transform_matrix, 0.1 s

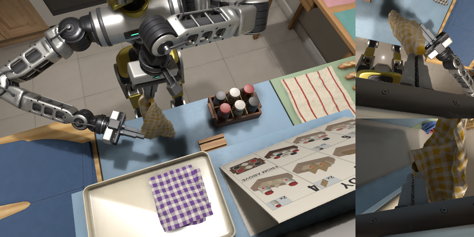R 415 -98 1083, 47 86 -20, -88 48 -2, 2. L 384 -30 1288, 2 -24 -97, 10 -97 24, 3. Base. Camera 713 -22 1849, -38 7 -92, 28 96 -4
right matrix: -0.079 -0.877 0.474 0.415 -0.189 0.480 0.857 -0.098 -0.979 -0.022 -0.203 1.083; gripper: 0.002
left matrix: 0.995 0.096 0.016 0.384 0.097 -0.966 -0.239 -0.030 -0.008 0.240 -0.971 1.288; gripper: 0.003
base: 0.000 0.000 0.000

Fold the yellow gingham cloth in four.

right matrix: -0.087 -0.881 0.466 0.413 -0.257 0.472 0.843 -0.108 -0.962 -0.047 -0.268 1.087; gripper: 0.000
left matrix: 1.000 0.012 0.027 0.382 0.018 -0.972 -0.234 -0.026 0.023 0.234 -0.972 1.287; gripper: 0.000
